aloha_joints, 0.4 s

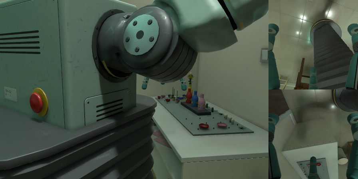R joints -17 125 11 111 -85 85 90, 388 -427 342, 0 0 -100, 0 100 0, 142, tips 0 -82 147, 71 41 147, -71 41 147. L joints 103 11 -88 96 -115 114 -43, 452 -17 325, 0 0 -100, 0 -100 0, 142, tips 0 82 147, 71 -41 147, -71 -41 147. Torso joints 394. Base. Camera -241 -379 451, 80 58 -19, 59 -81 1
[1.792, 0.196, -1.533, 1.667, -2.008, 1.996, -0.747, 1.00, 0.000, 0.082, 0.147, 0.071, -0.041, 0.147, -0.071, -0.041, 0.147, -0.292, 2.180, 0.190, 1.933, -1.484, 1.475, 1.571, 1.00, 0.000, -0.082, 0.147, 0.071, 0.041, 0.147, -0.071, 0.041, 0.147, 0.394, 0.000, 0.000, 0.000]

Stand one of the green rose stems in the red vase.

[1.791, 0.194, -1.533, 1.663, -2.007, 1.995, -0.750, 1.00, 0.000, 0.082, 0.147, 0.071, -0.041, 0.147, -0.071, -0.041, 0.147, -0.297, 2.182, 0.192, 1.929, -1.483, 1.475, 1.569, 1.00, 0.000, -0.082, 0.147, 0.071, 0.041, 0.147, -0.071, 0.041, 0.147, 0.394, 0.026, 0.129, -0.205]
